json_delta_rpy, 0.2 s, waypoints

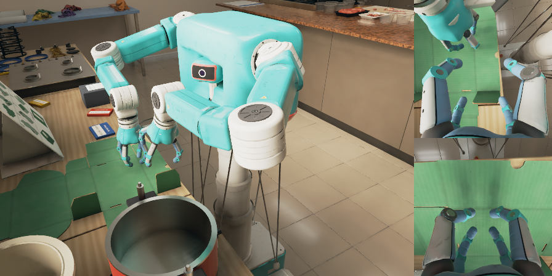R 377 -2 29, 1 0 -100, 73 68 1, 38, tips 0 -27 122, 25 0 122, 0 25 122, -25 0 122. L 329 123 115, 6 -43 -90, -80 -57 21, 95, tips 0 55 123, 54 0 123, 0 -54 123, -54 0 123. Base. Camera 563 896 607, -39 -77 -50, -88 47 -4

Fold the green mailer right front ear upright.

{"right": {"position": {"x": 0.2, "y": -0.2, "z": -0.2}, "grip": 0.20, "thumb": {"thumb_x": 0.0, "thumb_y": 6.1, "thumb_z": -1.5}, "index": {"index_x": -9.5, "index_y": 0.0, "index_z": -3.0}, "middle": {"middle_x": 0.0, "middle_y": -10.0, "middle_z": -3.0}, "ring": {"ring_x": 9.5, "ring_y": 0.0, "ring_z": -3.0}}, "left": {"position": {"x": 10.6, "y": -3.5, "z": -5.4}, "rotation": {"roll": 4.2, "pitch": -4.4, "yaw": -18.0}, "grip": 0.75, "thumb": {"thumb_x": 0.0, "thumb_y": -0.1, "thumb_z": 0.0}, "index": {"index_x": 0.3, "index_y": 0.0, "index_z": -0.1}, "middle": {"middle_x": 0.0, "middle_y": 0.5, "middle_z": 0.4}, "ring": {"ring_x": -0.3, "ring_y": 0.0, "ring_z": 0.2}}}
